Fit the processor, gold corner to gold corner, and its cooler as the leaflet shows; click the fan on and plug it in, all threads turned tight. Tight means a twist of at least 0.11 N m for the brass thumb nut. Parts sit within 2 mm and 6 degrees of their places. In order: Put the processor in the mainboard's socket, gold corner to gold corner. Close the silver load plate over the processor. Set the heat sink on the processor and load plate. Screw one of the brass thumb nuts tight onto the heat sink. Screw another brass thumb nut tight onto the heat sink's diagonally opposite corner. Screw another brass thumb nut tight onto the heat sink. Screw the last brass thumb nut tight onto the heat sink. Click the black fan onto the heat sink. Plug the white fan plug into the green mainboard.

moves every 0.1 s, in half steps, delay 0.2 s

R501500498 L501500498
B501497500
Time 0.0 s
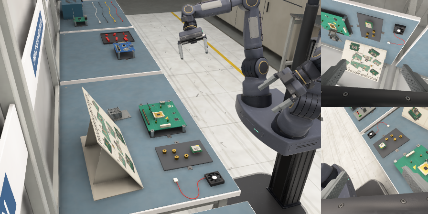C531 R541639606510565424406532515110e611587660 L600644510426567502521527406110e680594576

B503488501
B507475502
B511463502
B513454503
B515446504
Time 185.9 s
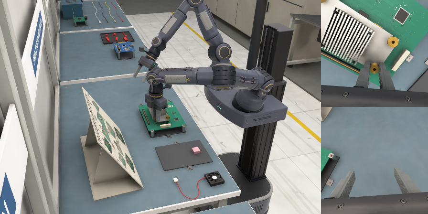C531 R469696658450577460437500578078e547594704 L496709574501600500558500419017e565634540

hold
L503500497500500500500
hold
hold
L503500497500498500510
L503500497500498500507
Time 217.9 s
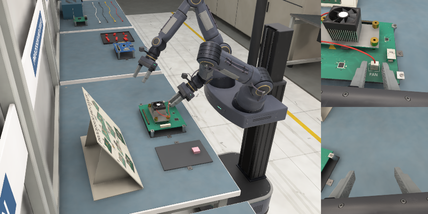C531 R469696658450577460437500578078e547594704 L514711614424561478473501596029e553622570

L516486503
L529476507
L539468507
L546456511
L549444514500500500531
L543430511
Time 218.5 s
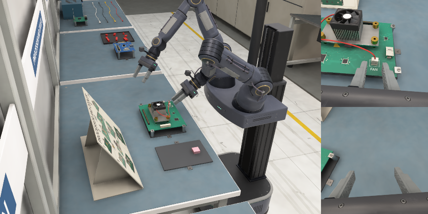C531 R469696658450577460437500578078e547594704 L519707615424561478473501596029e556618571

L535420509
L524426506
L516440503e551466481
L511460502e532480485
L507476501
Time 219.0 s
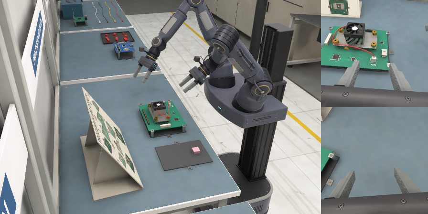C531 R469696658450577460437500578078e547594704 L529688618424561479473501596060e570604570

L504488501
hold
hold
hold
hold
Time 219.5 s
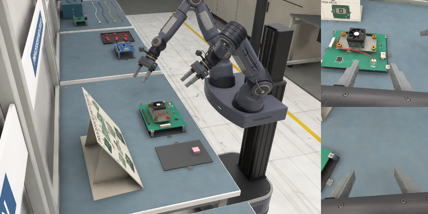C531 R469696658450577460437500578078e547594704 L530682619424561478473501596060e575600568

hold
hold
hold
hold
hold
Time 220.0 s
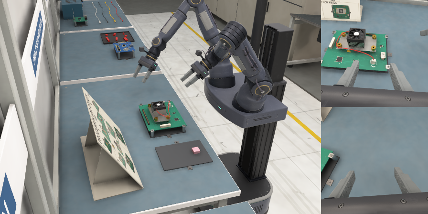C531 R469696658450577460437500578078e547594704 L530682619424561478473501596060e575600568

hold
hold
hold
hold
hold
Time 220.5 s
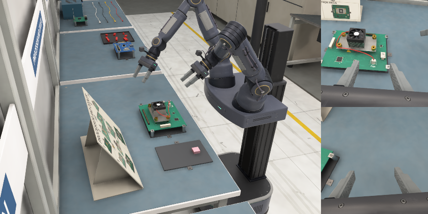C531 R469696658450577460437500578078e547594704 L530682619424561478473501596060e575600568

done
